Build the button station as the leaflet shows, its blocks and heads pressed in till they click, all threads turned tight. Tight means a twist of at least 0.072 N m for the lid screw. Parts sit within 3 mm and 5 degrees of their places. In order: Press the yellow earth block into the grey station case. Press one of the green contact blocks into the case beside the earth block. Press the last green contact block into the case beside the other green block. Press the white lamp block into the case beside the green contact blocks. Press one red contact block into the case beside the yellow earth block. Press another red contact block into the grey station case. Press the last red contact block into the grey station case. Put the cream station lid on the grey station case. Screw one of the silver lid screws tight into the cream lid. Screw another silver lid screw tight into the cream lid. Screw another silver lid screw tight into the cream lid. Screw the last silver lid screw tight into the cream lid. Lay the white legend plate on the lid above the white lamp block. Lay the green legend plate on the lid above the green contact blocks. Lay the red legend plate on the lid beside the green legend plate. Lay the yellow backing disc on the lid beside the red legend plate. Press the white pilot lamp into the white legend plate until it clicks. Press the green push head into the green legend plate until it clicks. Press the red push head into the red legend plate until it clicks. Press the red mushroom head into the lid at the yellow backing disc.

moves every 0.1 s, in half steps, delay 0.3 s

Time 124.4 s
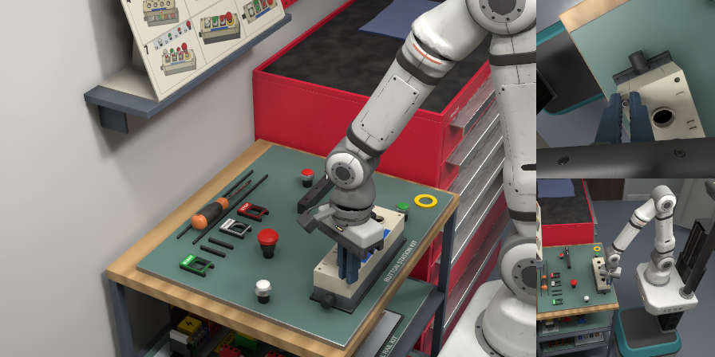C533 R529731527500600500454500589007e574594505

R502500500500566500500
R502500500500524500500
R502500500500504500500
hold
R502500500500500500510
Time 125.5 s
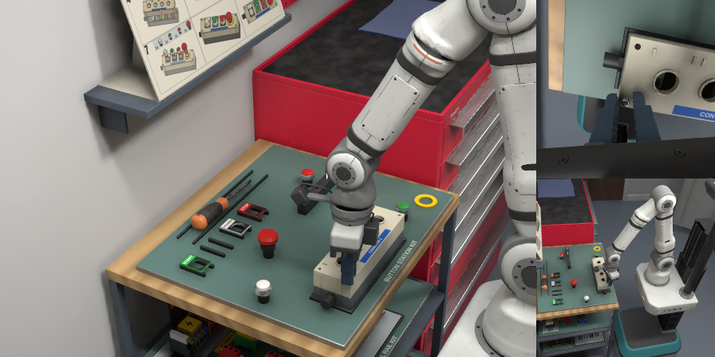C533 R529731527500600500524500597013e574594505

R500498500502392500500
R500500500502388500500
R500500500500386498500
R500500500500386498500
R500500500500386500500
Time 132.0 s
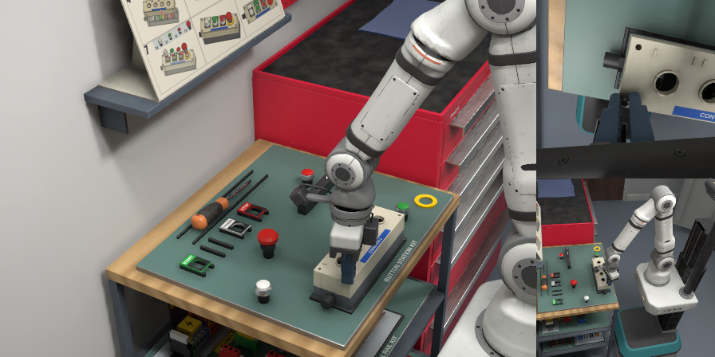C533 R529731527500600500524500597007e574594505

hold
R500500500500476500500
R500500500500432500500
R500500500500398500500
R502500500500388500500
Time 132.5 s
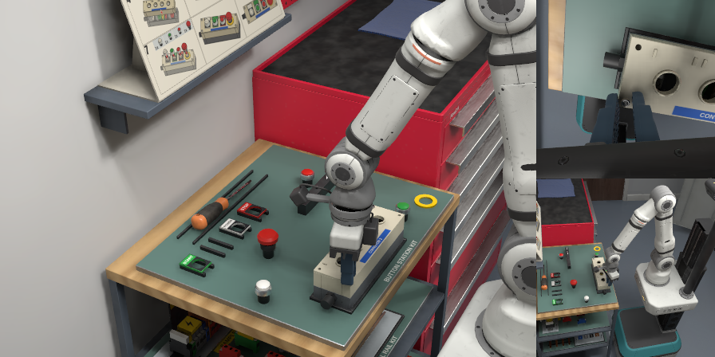C533 R529731527500600500517500598013e574594505

R502500500502386500500
R500500500502386500500
R500500500500388498500
R500500500500388498500
R500500502500386500500
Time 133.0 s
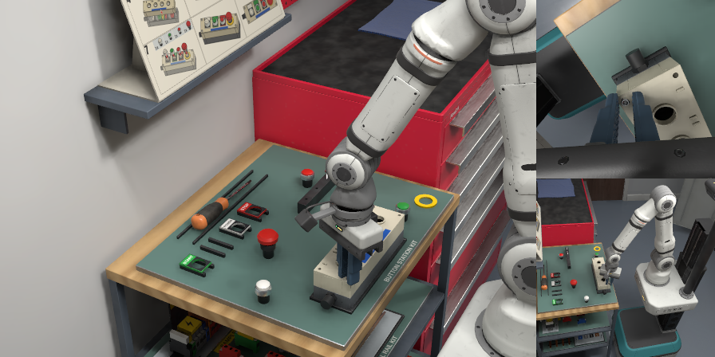C533 R529731527500600500427499568013e574594505

R500500500500386500500
R500500500500388500500
R500500500502388500500
R500500500502386498500
R500500500502386498500
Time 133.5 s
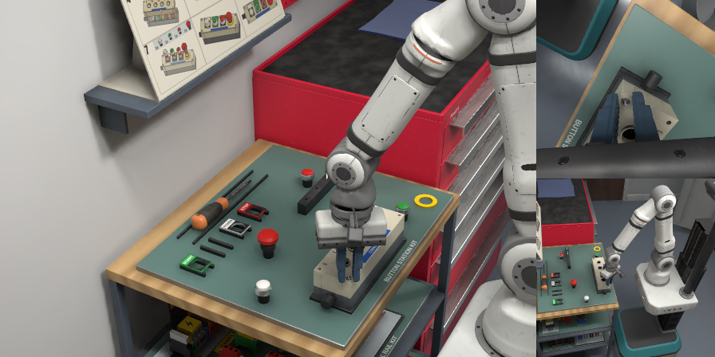C533 R529731527500600500404500472013e574594505

R500500500500386498500
R502500500500386500500
R500500500500388500500
R500500500500388500500
R500500500502386498500
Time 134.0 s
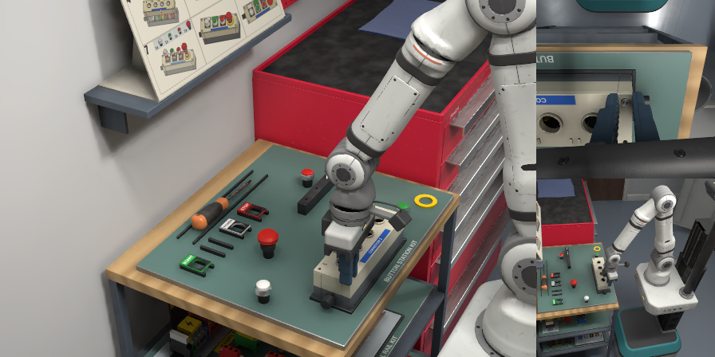C533 R529731527500600500477500403013e574594505

R500500500502386500500
R500500500500388500500
R502500502500388500500
R500500502502386498500
R500500500502386500500
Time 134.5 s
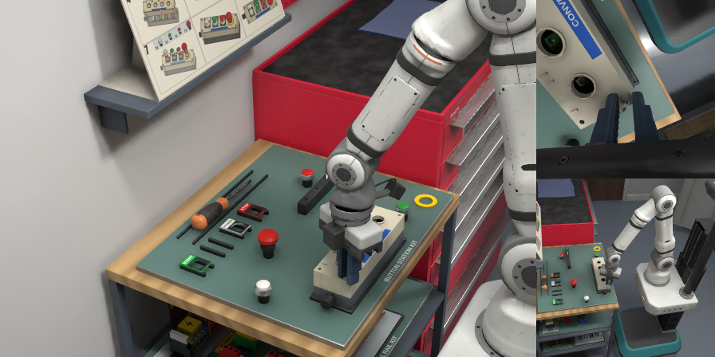C533 R529731527500600500572500431013e574594505

R500500500500386500500
R500500500500388500500
R500500500502388500500
R500500500502386500500
R500500500500410500486
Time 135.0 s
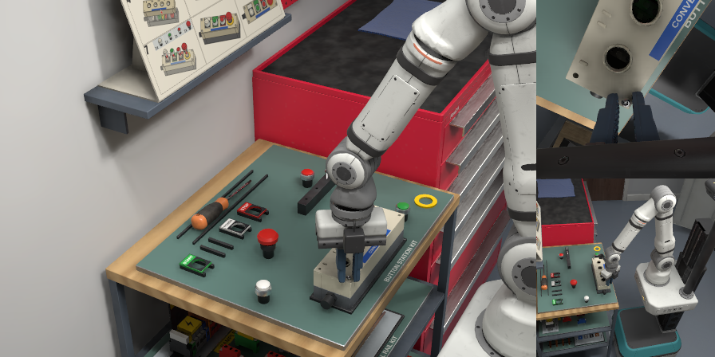C533 R529731527500600500596500528013e574594505

R500500500500456500500
hold
hold
hold
hold
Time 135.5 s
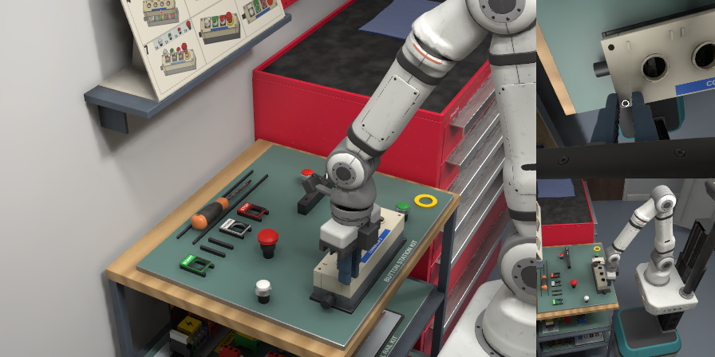C533 R529731527500600500563500578008e574594505

R500500500500524500500
R500500500500570500500
R500500500500602500500
R500500500498612500500
R500500500498612502500
R500500500500614502500
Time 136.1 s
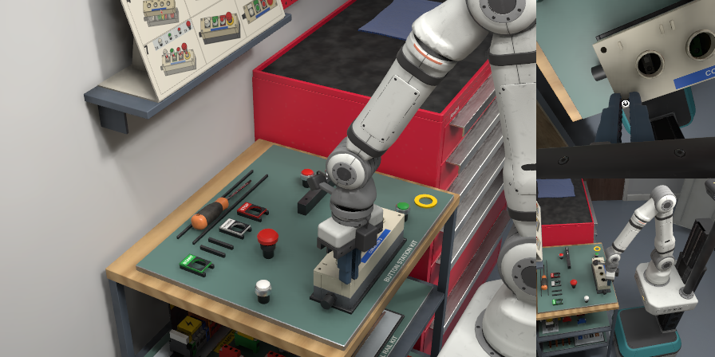C533 R529731527500600500585500553007e574594505

R500500500500614500500
R500500500500614500500
R498500500500612502500
R498500500500612502500
R498500500500614502500
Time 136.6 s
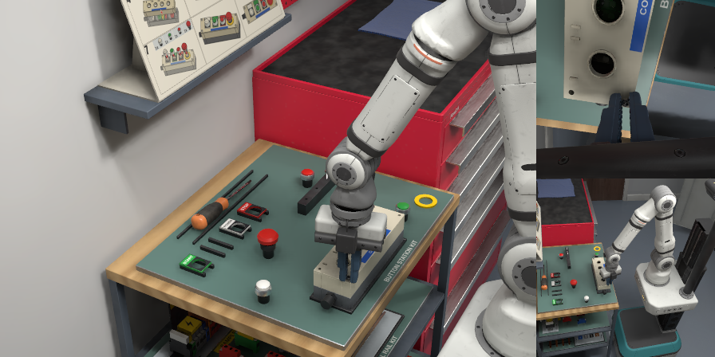C533 R529731527500600500589500454007e574594505

R498500500500614502500
R498500500500614502500
R498500502500614502500
R498500502500614502500
R498500502500614502500
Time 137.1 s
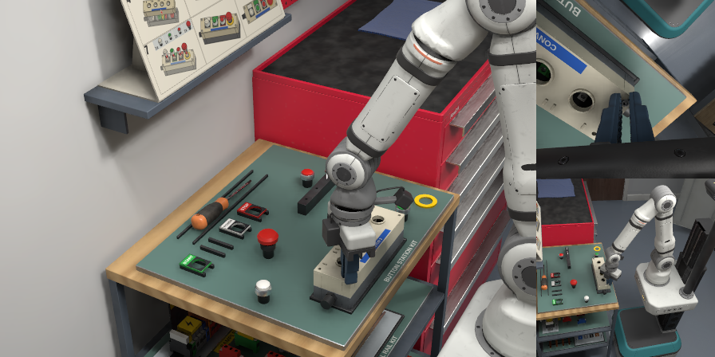C533 R529731527500600500505500400007e574594505

R498500502500612500500
R498500502500612500500
R500500502500614502500
R500500502502614502500
R500500502500614500500
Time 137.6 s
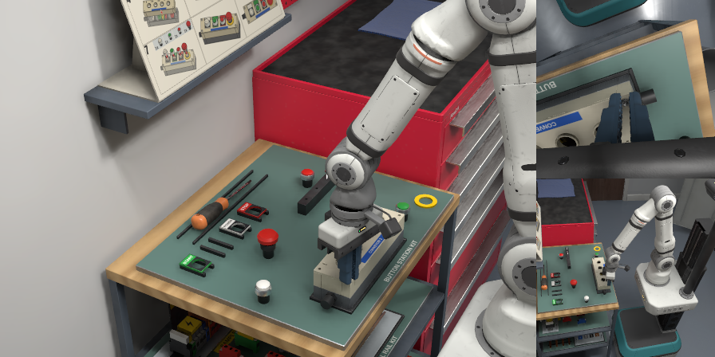C533 R529731527501600500416500445007e574594505

R500500502500614502500
R500500502502614502500
R500500502500612500500
R500500502500612500500
R500500502500614500500
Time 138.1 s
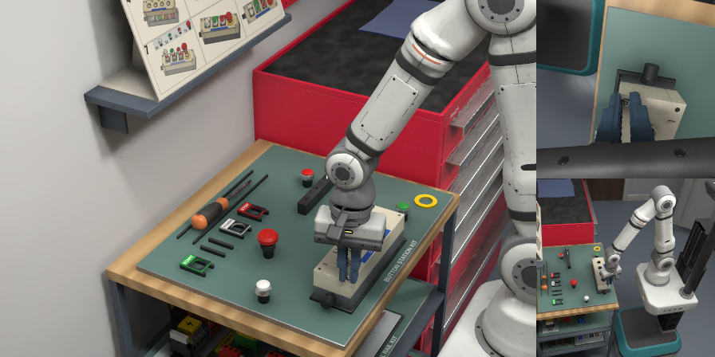C533 R529731527500600500411500545007e574594505

R500500502500614502500
R500500502500614502500
R500500500500588502500
R500500500500544500500
hold
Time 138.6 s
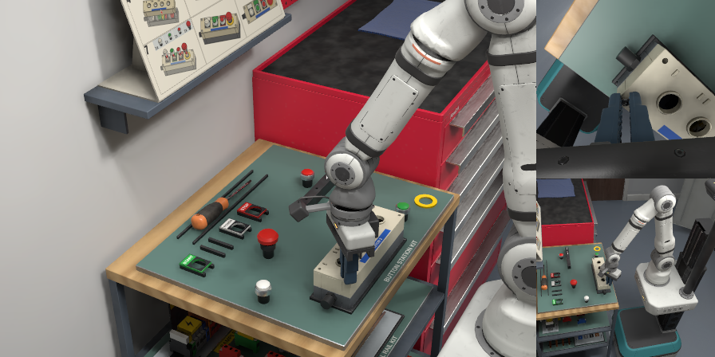C533 R529731527500600500494500600007e574594505

hold
hold
R500500500500500500510
R500500500500500500506
hold
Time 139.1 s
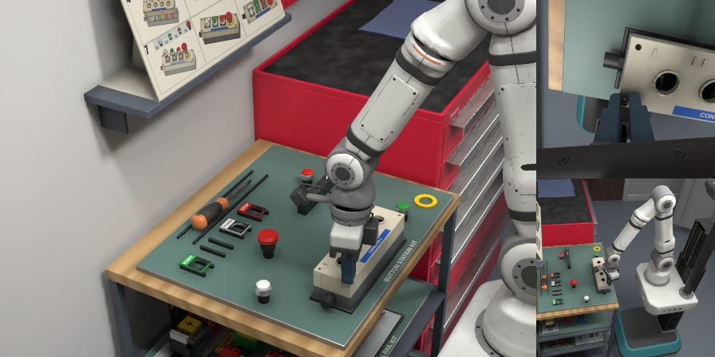C533 R529731527500600500524500597007e574594505

hold
R500502500500474500500
R500500500500432500500
R502500500502400500500
R502500500502390500500
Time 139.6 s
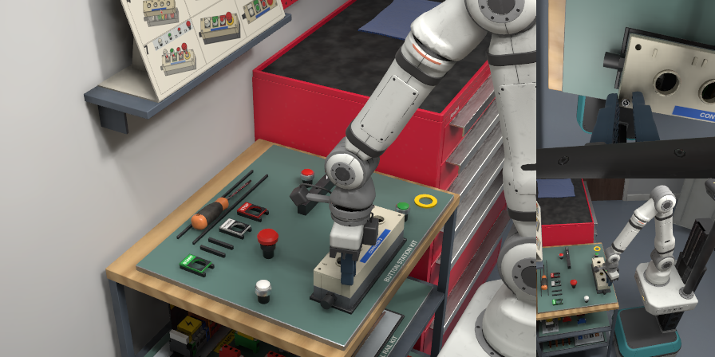C533 R529731527500600500517500598014e574594505

R500500500500388500500
R500500502500388498500
R500500500500388498500
R500500500500388500500
R500500500500388500500
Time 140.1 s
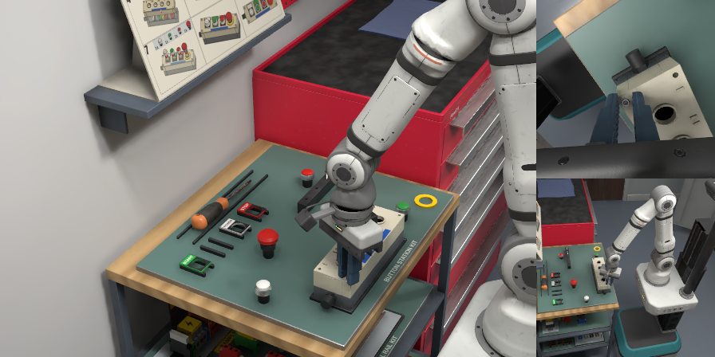C533 R529731527500600500428500569013e574594505

R500500500502390500500
R500500500502388500500
R500500500500388498500
R502500500500388498500
R500500500500388500500
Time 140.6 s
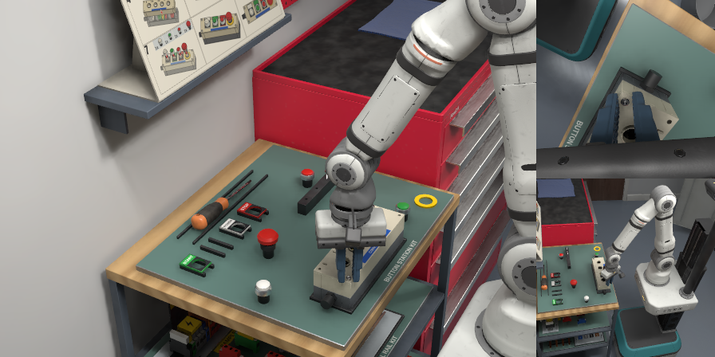C533 R529731527500600501403500474013e574594505

R500500502500390500500
R500500500502390498500
R500500500502388500500
R500500500500388500500
R500500500500388498500
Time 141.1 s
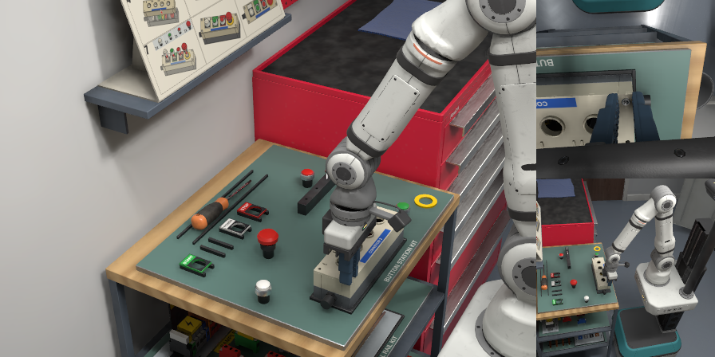C533 R529731527500600500472500404013e574594505

R500500500502388498500
R500500500502412500486
R502500500500456500500
hold
hold
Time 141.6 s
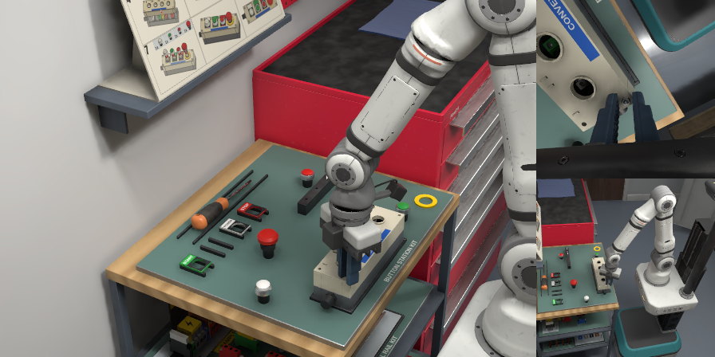C533 R529731527500600500563501423013e574594505

hold
hold
R500500500500526500500
R500500500500568500500
R500500500500600502500
R500500500500610502500
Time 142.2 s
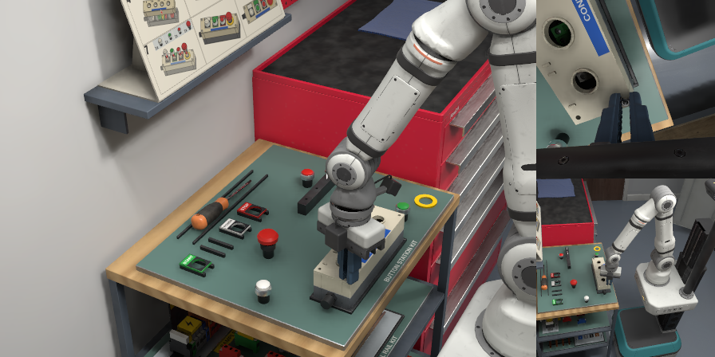C533 R529731527500600500562500422007e574594505

R500500502500612502500
R500500502500612500500
R500500502500612500500
R500500502500612502500
R500500502500612502500
